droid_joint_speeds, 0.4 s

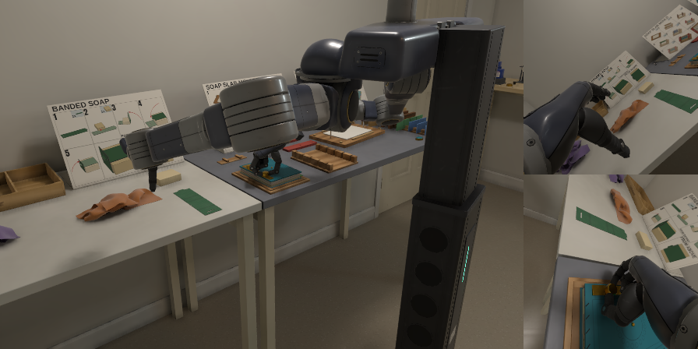R joints 55 58 -96 96 60 -49 -4, 491 -111 34, 3 3 -100, 69 72 5, 7, tips 17 31 106, 18 62 108, 7 45 63, -10 42 56, -22 42 51. L joints 98 98 -109 100 0 30 83, 472 362 223, 47 -28 -84, -72 43 -55, 96, tips 15 12 123, 21 -106 124, 4 -106 125, -13 -107 122, -28 -104 102. Torso joints 634. Base. Camera -331 941 583, 58 -73 -38, -79 -62 -2

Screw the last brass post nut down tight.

[-0.21, -0.62, 0.18, 0.32, -1.78, -0.93, 2.01, 1.00, 0.000, 0.000, 0.000, 0.000, 0.000, 0.000, 0.000, 0.000, 0.000, 0.000, 0.000, 0.000, 0.000, 0.000, 0.000, 0.00, 0.00, 0.00, 0.00, 0.00, 0.00, 0.00, 0.00, 0.000, 0.000, 0.000, 0.000, 0.000, 0.000, 0.000, 0.000, 0.000, 0.000, 0.000, 0.000, 0.000, 0.000, 0.000, -0.001, 0.000, 0.000, 0.000]
